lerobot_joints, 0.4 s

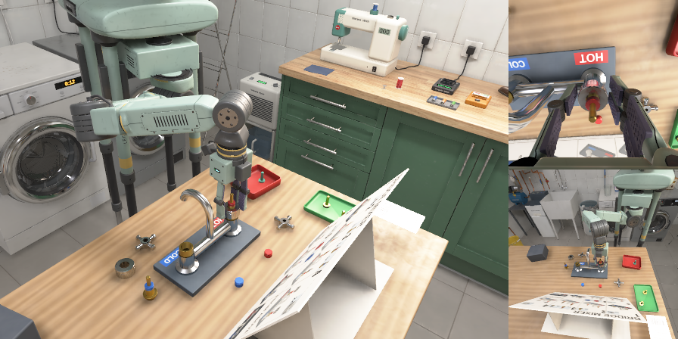R joints 62 104 -73 98 -73 104 -152, 704 -96 89, 0 -1 -100, -21 98 -1, 46. Torso joints 599. Base. Camera 1291 -498 681, -65 52 -56, 59 80 6
{"j1.pos": 62.5, "j2.pos": 104.2, "j3.pos": -72.9, "j4.pos": 98.4, "j5.pos": -73.5, "j6.pos": 104.3, "j7.pos": -151.9, "grip.pos": 39, "t1.pos": 599.2, "forward.pos": 0.0, "left.pos": 0.0, "turn_left.pos": 0.0}

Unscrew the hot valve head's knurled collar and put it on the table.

{"j1.pos": 63.2, "j2.pos": 108.9, "j3.pos": -76.7, "j4.pos": 98.5, "j5.pos": -69.6, "j6.pos": 99.6, "j7.pos": -104.2, "grip.pos": 39, "t1.pos": 599.6, "forward.pos": -0.1, "left.pos": -0.1, "turn_left.pos": 0.0}
